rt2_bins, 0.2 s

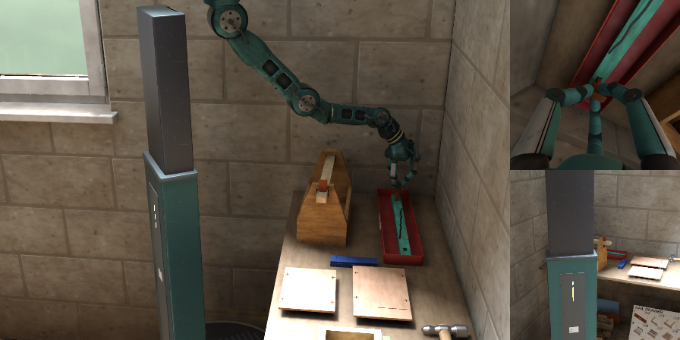R 627 -127 99, 5 -3 -100, -88 48 -6, 9, tips 0 -11 151, 12 7 152, -12 7 152. Base. Camera -508 -1660 921, 34 86 -38, 93 -38 -1

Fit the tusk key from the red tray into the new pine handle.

0 128 128 133 128 128 128 255 128 128 128 128 128 128 128 128 128 128 128 128
